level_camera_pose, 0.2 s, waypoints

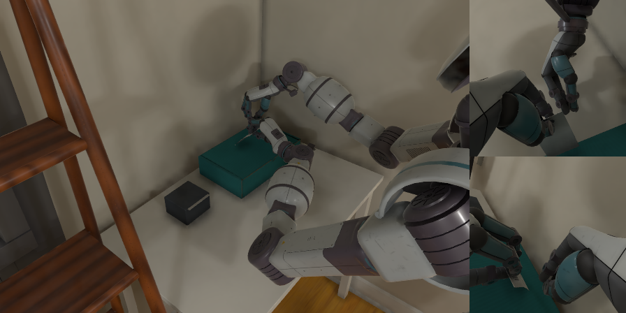R 59 811 1390, -21 98 2, -98 -21 6, 0, tips 17 49 152, 30 63 154, 6 64 155. L 68 827 1312, -54 50 68, 41 86 -31, 0, tips 22 -52 151, 30 -67 154, 6 -68 152. Base. Camera 999, -1 58 81, 100 1 0
R515703598479598502402479506000t500500500i500500500m500500500 L517707578446550568541586469000t500500500i500500500m500500500 B500500500

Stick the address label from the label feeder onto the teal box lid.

Rt500501500i500499500m500499499 L517709579446550567540586468000t501490497i500507497m500504498
